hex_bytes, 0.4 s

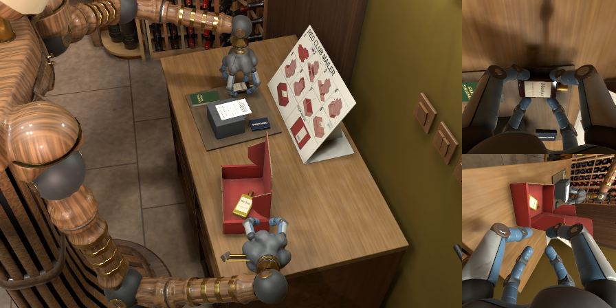R 89 1370 857, 0 50 87, 71 -61 35, 45, tips 0 -33 179, 33 0 178, 0 32 179, -33 0 179. L 27 1498 1598, -1 100 0, 51 1 86, 67, tips 0 44 178, 42 3 177, -3 -43 177, -43 -3 178. Base. Camera 2329, 0 77 64, 100 0 0

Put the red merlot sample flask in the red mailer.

800800800800800800C478008008008008008008008008008008008008037F9693800800800BBA8008008008007F38008188008007FF810801800800800
